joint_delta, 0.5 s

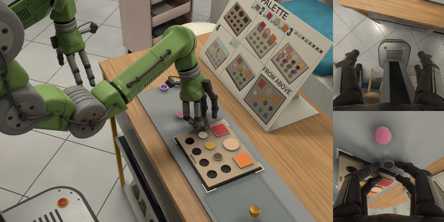R joints -6 1 37 70 117 125 111, 554 -228 30, 15 -31 -94, 90 44 0, 34, tips 18 -25 146, 18 25 147, -18 24 147, -18 -24 147. L joints -26 -57 81 93 109 161 -135, 305 89 110, 0 0 -100, 0 -100 0, 126, tips 18 74 147, 18 -74 147, -18 -74 147, -18 74 147. Torso joints 658. Base. Camera 44 -822 803, 39 61 -69, 84 -55 -2

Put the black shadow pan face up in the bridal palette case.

R500500500500500500500485t500507500i500493500m500493500r500507500 B500500500
